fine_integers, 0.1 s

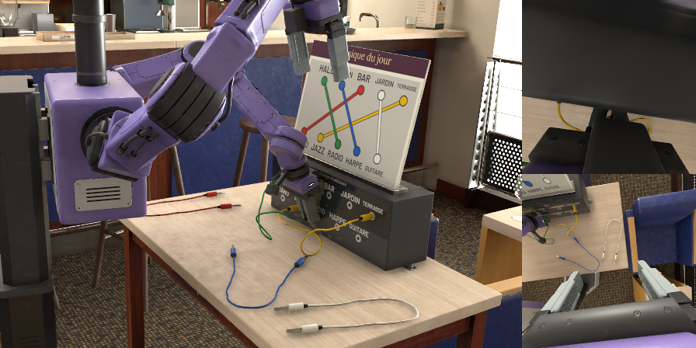R 396 -367 482, 25 3 -97, 25 -97 4, 94. L 572 22 54, 36 8 -93, 21 -98 0, 13. Base. Camera -89 -1396 644, 33 90 -30, 94 -34 3
39600,-36680,48179,30848,3995,3927,9400,57170,2159,5436,-30292,-3260,-5754,1254,0,0,0

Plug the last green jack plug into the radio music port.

39772,-36624,48139,30849,3995,3902,9400,58008,2475,5326,-30254,-3283,-5882,16,5,-1,-3
